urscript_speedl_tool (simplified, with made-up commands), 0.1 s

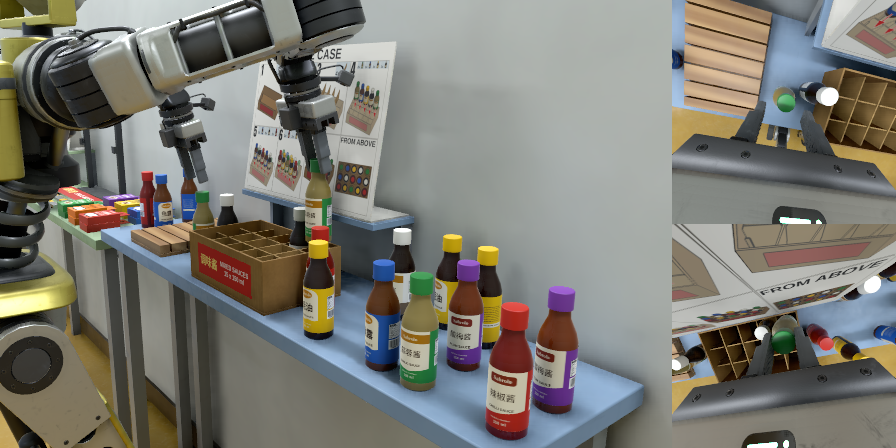R -30 148 1090, 20 97 16, 62 0 -79, 29. L -301 203 1324, 20 97 16, 62 0 -79, 50. Base. Camera 390, 0 23 97, 100 0 0

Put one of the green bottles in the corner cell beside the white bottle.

right: speedl(in_tool([-0.022, 0.005, 0.085, 0.00, 0.00, 0.00]), a=5)
right: rq_move(255)
left: speedl(in_tool([0.000, 0.000, 0.000, 0.00, 0.00, 0.00]), a=5)
left: rq_move(140)
set_base([0.000, 0.000, 0.00])
